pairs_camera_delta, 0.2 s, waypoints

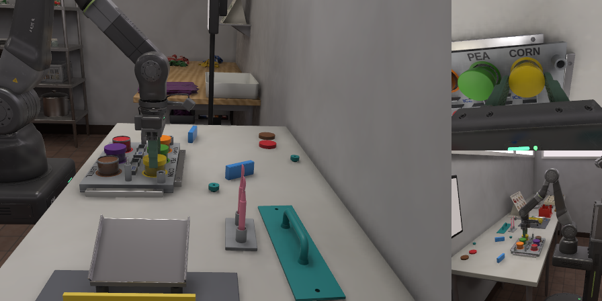R -180 20 966, -4 94 33, 6 33 -94, 58. Base. Camera 1268, 4 -94 -33

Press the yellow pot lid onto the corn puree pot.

position x=-1 y=+0 z=+0 grip=+15 | base forward=+0 left=+0 turn_left=+0.0
